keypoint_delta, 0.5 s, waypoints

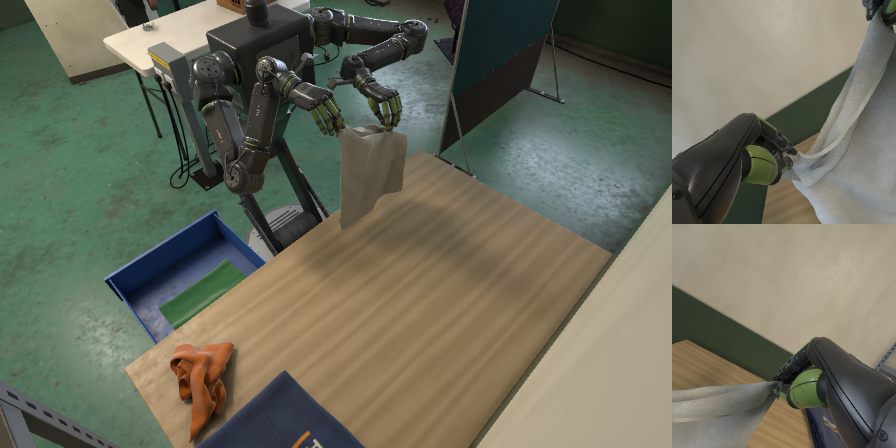R -24 636 882, 51 80 -32, 55 -59 -59, 0, tips 15 40 125, 22 53 126, 5 52 126, -13 47 122, -28 49 109. L 122 746 1022, 29 80 -53, -55 59 59, 0, tips 15 -44 123, 26 -54 126, 5 -45 123, -12 -47 122, -28 -49 109. Base. Camera 1849, -3 76 65, 100 5 0

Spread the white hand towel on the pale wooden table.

R497500503498502503498503502t504536482i497477490m500490495r500500500l500500500 L495511500497502503497503503t504473484i493518491m500505496r500499500l500500500 B500500500
